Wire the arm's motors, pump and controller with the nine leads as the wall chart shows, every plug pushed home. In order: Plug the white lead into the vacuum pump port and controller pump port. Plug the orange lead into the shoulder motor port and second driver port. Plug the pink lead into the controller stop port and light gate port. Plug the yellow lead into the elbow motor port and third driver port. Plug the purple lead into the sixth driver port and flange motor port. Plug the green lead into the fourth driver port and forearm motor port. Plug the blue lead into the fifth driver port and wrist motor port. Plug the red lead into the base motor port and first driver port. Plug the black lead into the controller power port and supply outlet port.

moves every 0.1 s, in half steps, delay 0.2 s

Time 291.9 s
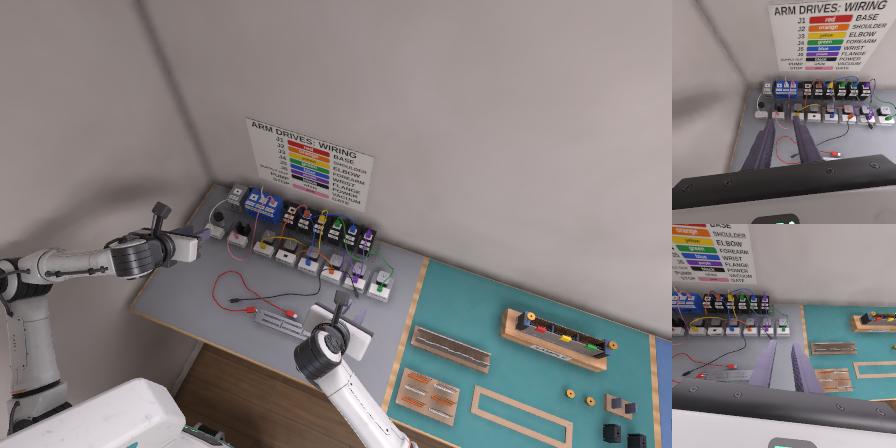C559 R519710326532578554586500449027e540684231 L422705374512577563598500482032e344683331

B550500500
B539500500
B526500500
B511500500
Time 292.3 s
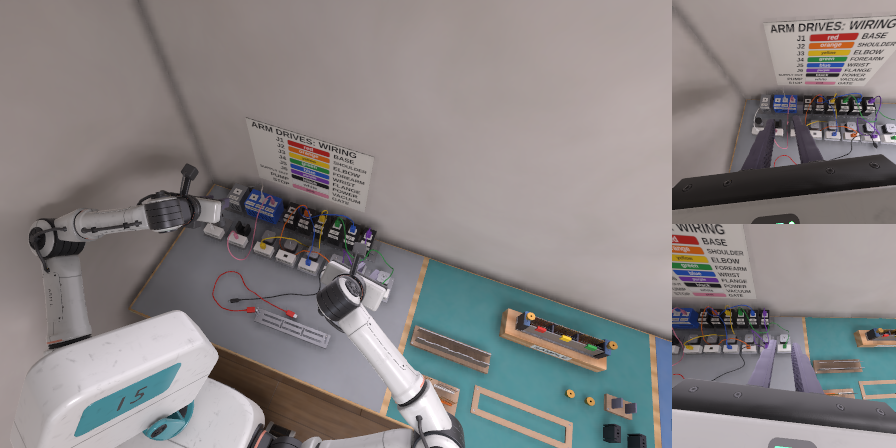C559 R526711345532578554586500449027e547683252 L429705392512577563598500482032e352683352

L498496496
hold
hold
hold
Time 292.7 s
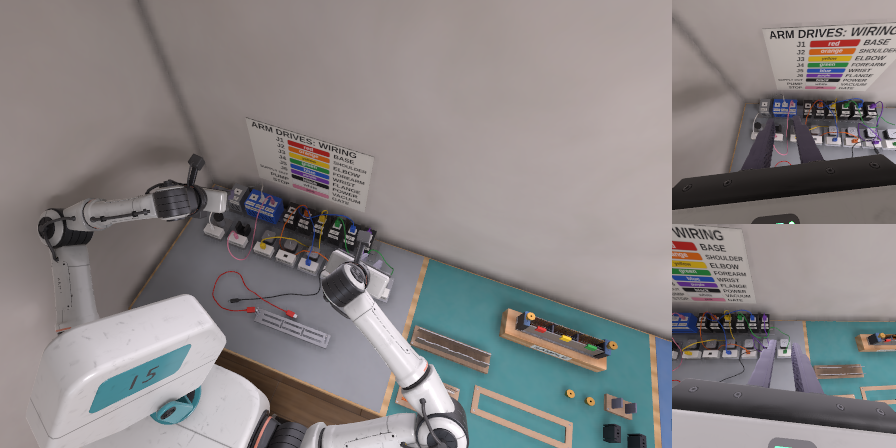C559 R526710346532578554586500449027e548683254 L430704394512577563598500482032e353683354

hold
hold
hold
hold
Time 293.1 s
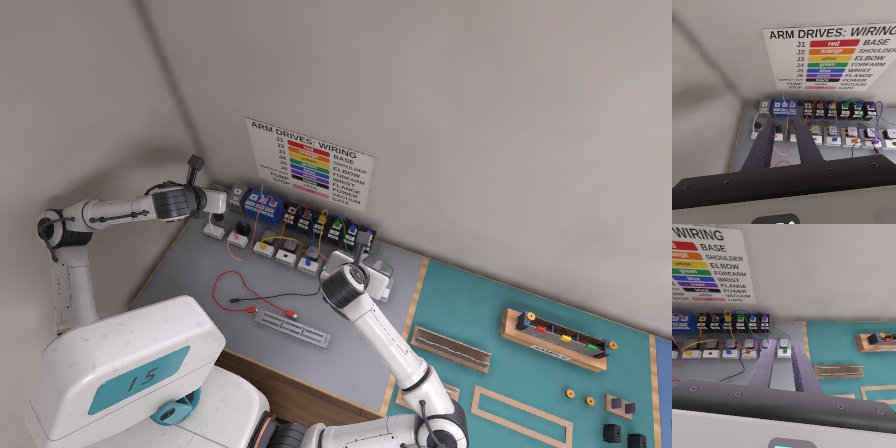C559 R527710346532578554586500449027e548683254 L430704394512577563598500482032e353683354

L503506500499500499500
L506514497496498496500
L510526495494496492500
L514536494491494489500e500530514
L517546491488492486500e502542518
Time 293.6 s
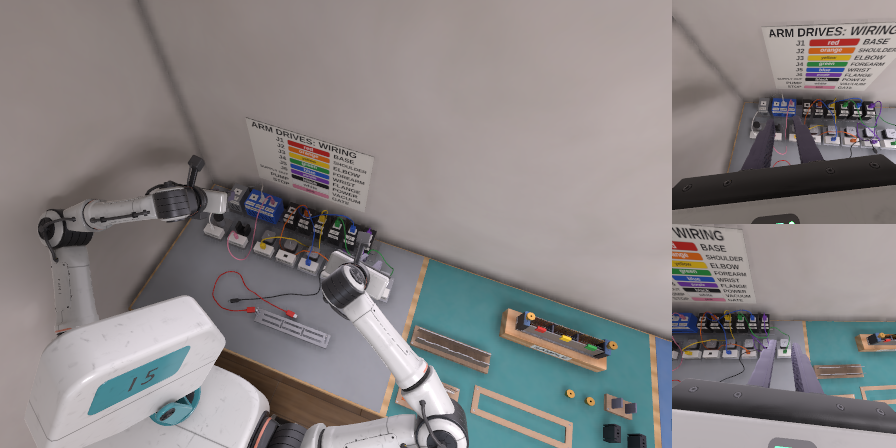C559 R527710346532578554586500449027e548683254 L431707394513578562598497483032e353684355

L519556488487490482500e501548520
L521564484482488478500e498556520
L522568480478486477500e499560518
L521574475477482475500e496564516
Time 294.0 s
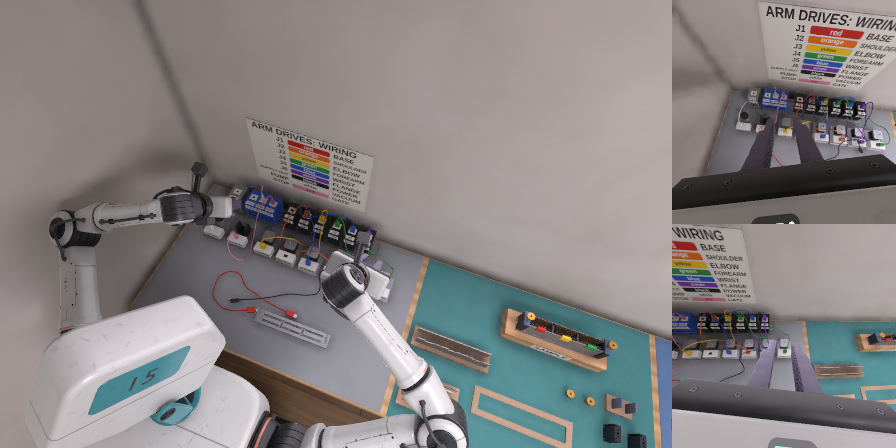C559 R527710346532578554586500449027e548683254 L435717391519581556598484490032e353695359

L519578471475478474500e495574514
L518578467471476472500e495584511
L516578463468474470500e492586506
L514578459467470471500e484586499
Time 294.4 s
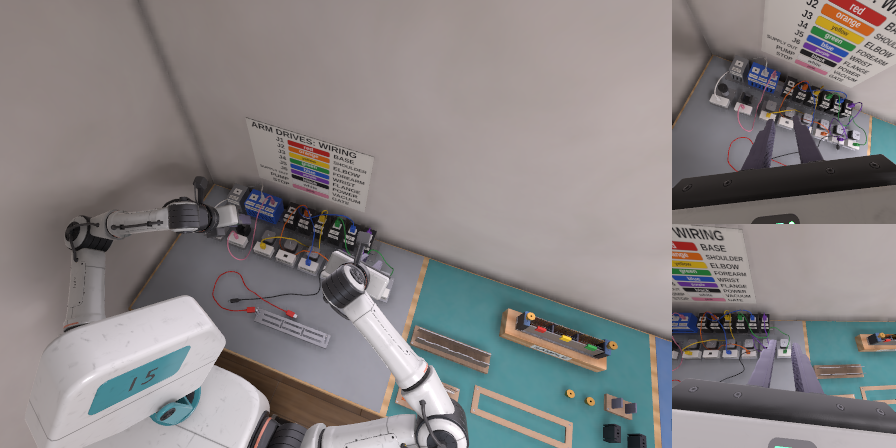C559 R527710346532578554586500449027e548683254 L439734385528586543593465509032e352711362

L510576457465468473500e487586493
L506572456462466473500e483588486
L503568453461462474500e480586481
L499564452461462477500e480582475
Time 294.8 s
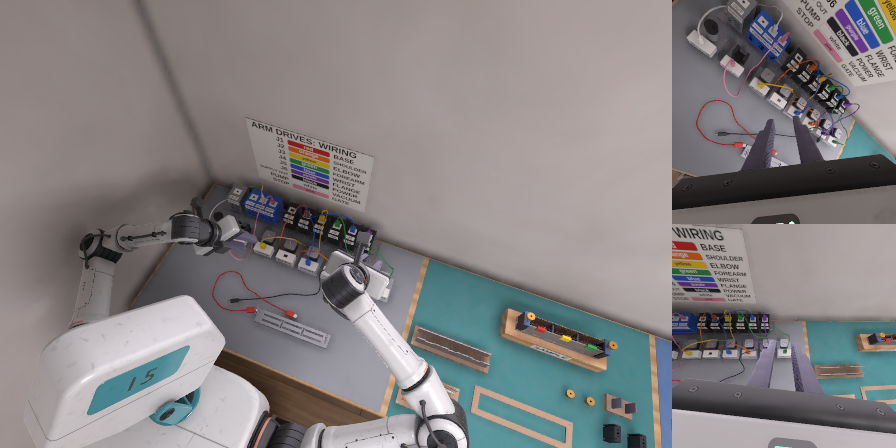C559 R527710346532578554586500449027e548684254 L442753375540588526575452545032e349730361

L496560455463462478500e477580470
L492554456461460480500e474574464
L490548458463460481500e473566461
L489542459466462484500e475560460
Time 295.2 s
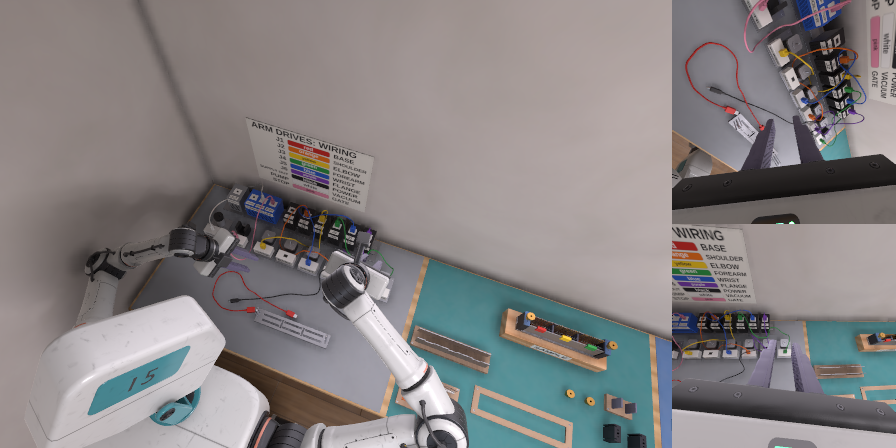C559 R527710346532578554586500449027e548684254 L441766365549586514548460578032e344748354

L486540462467464488500e476554458
L486534465469466490500e478546460
L486530468473468491500e478538462
L486526471474472492500e479532464
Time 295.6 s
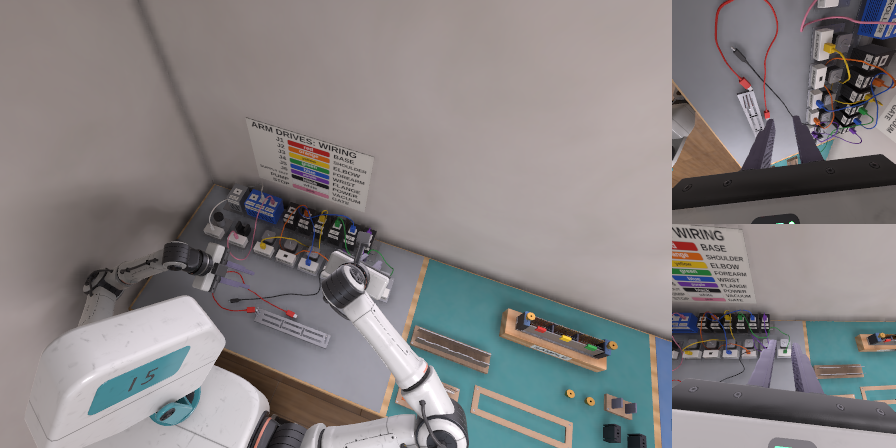C559 R527710346532578554586500449027e548683254 L438774358554583508523476594032e338760345

L488520478479476493500e484526468
L488518481482480496500e485520472
L490514485486484498500e488516478
L490510490489488497500e491512483
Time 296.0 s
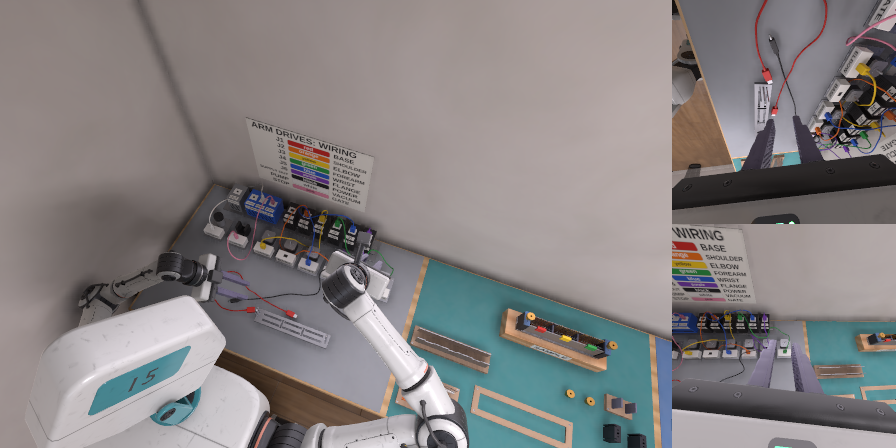C559 R527710346532578554586500449027e548683254 L436779352558581505502493600032e334766338

L491508495493492499500
hold
hold
L494500500
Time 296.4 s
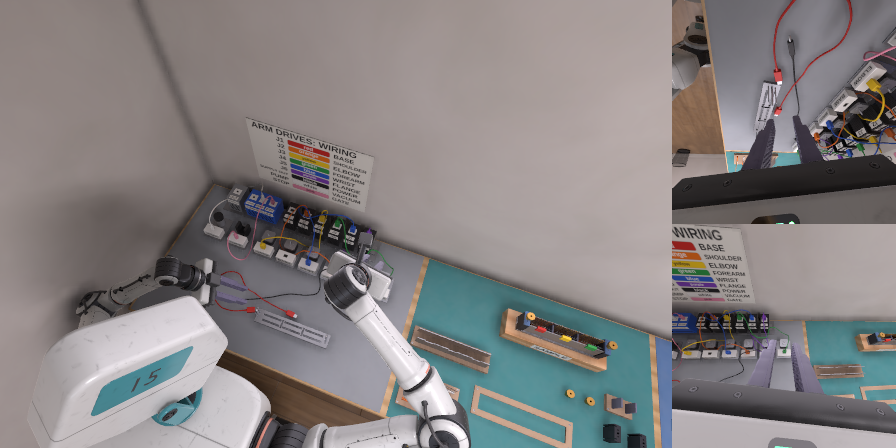C559 R528711346532578554586500449027e548683254 L435781350559581504494500600032e333767335

hold
hold
L494510503
L494524503
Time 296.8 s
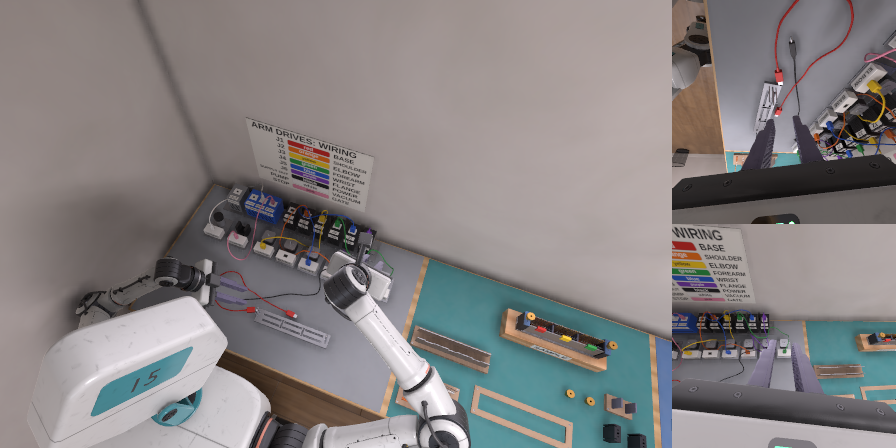C559 R527711346532578554586500449027e548683254 L435781349558581504494500600032e333767335

L490546502
L489568500
L484578502499498499500
L492496500500500497500 B500500500
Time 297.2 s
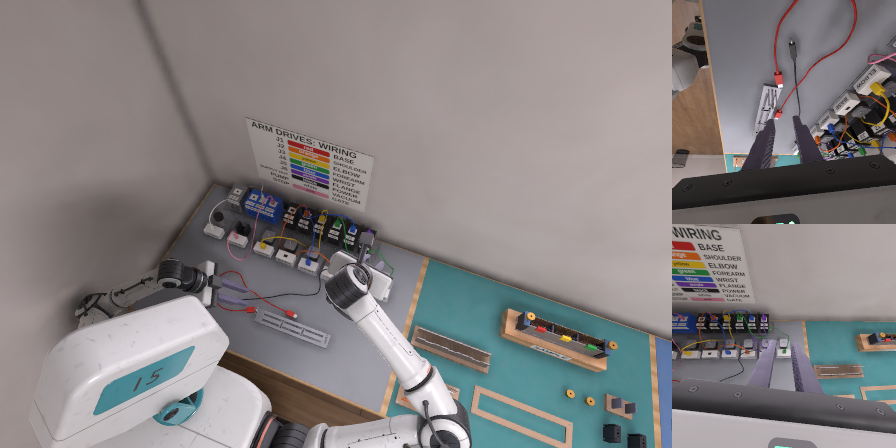C559 R529711346531578554586501449027e549683254 L436788349558581503494500600032e330769331

hold
hold
hold
hold
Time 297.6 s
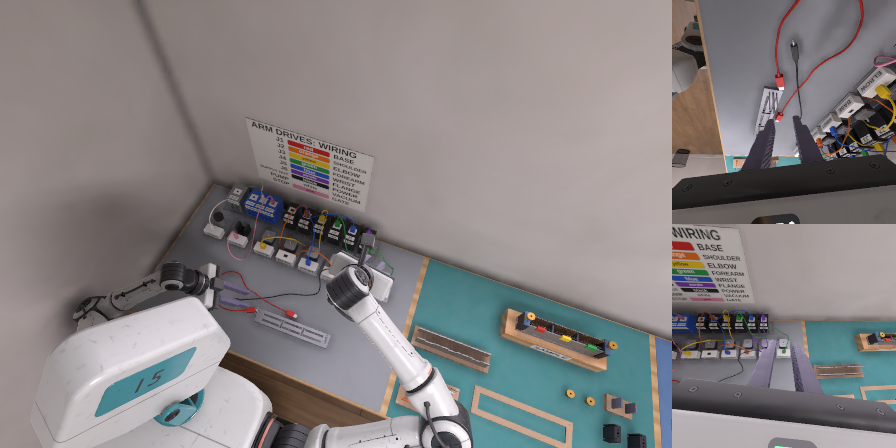C559 R528711346531578554586501449027e549683254 L436788349559581503495500600032e331769332

L493500502
Le508510494
Le512518490
Le499498501
hold
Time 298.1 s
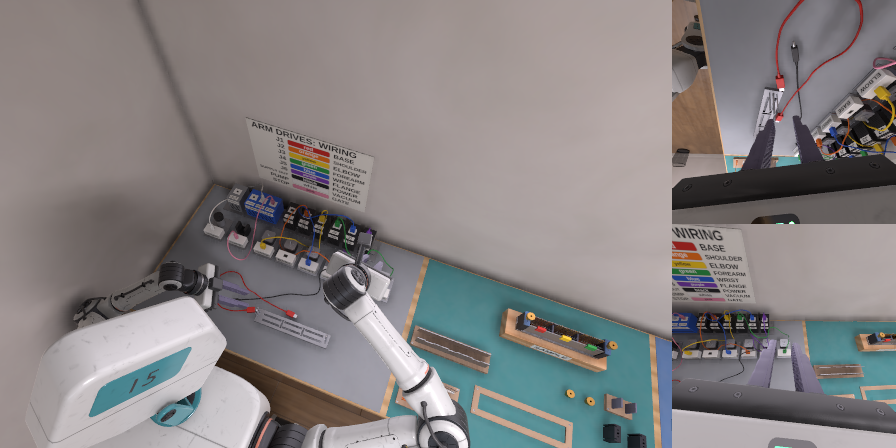C559 R527710346532578554586500449027e548683254 L435788349560580503494500600032e331771331

hold
hold
hold
hold
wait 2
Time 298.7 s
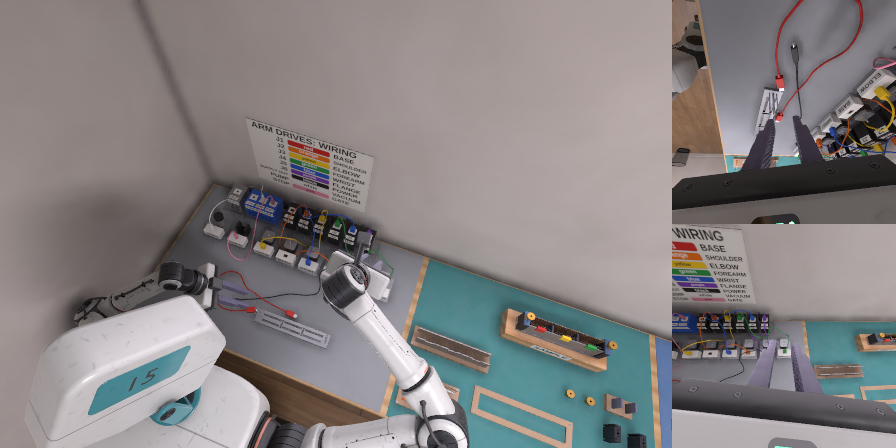C559 R527710346532578554586500449027e549683254 L435788349559580503494500600032e332770331

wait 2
R499500501
L499500501e572576447
Le646626401
hold
L500504497
L497508500
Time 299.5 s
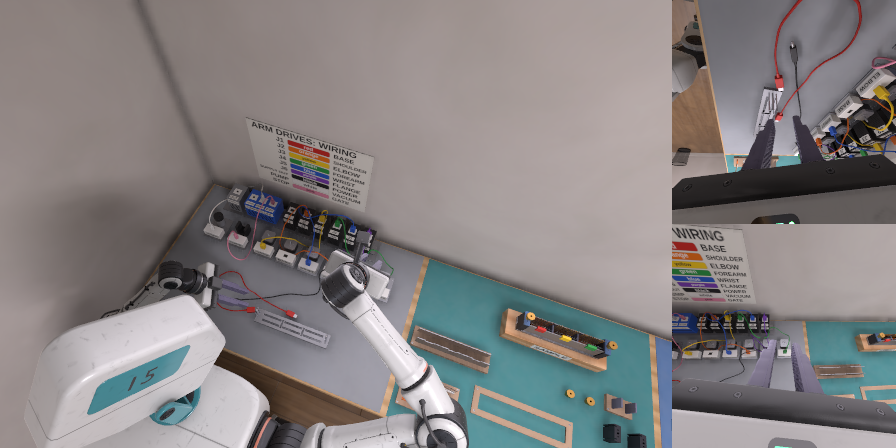C559 R527710346532578554586500449027e548683254 L435787349560580502495501600032e350786318

L497524500e474496495
L497542500501498501500e459494488
L496562499500498503500e461500471
L496566502500498503500e472504463
